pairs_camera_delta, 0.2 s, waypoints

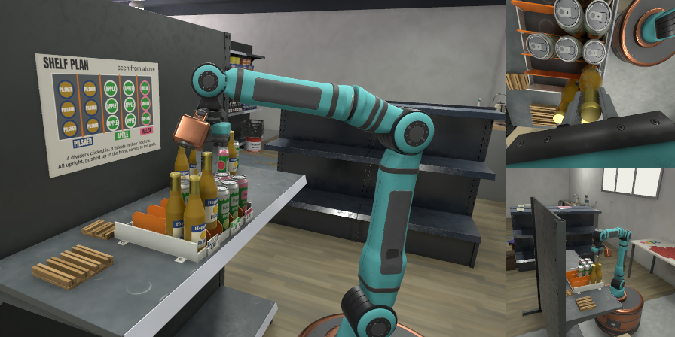R -121 -2 897, -5 96 26, 100 6 -5, 29. Base. Camera 460, 4 -96 -26

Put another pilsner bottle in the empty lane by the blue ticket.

position x=+0 y=+35 z=+10 rotation rx=+0.0 ry=+0.0 rz=-0.2 grip=-10 | base forward=+0 left=+0 turn_left=+0.0
